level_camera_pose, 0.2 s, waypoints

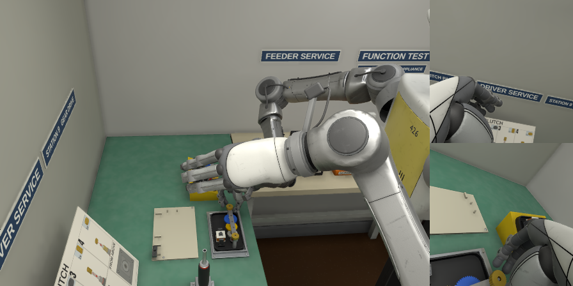R 88 907 933, -3 100 2, -75 -4 65, 31, tips 15 27 134, 26 74 136, 7 74 135, -10 44 71. L 26 382 496, -32 67 67, 91 3 41, 104, tips 9 10 133, 25 -112 135, 7 -113 135, -11 -113 131. Camera 1776, 2 56 83, 100 -4 0
R522727483497600502425496565031t500500500i500500500m500500500r500500500 L506595374468567567591503541104t500500500i500500500m500500500r500500500

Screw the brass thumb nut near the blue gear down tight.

R522726483497600502418496557031i500500499 L506595374467567567591503541104
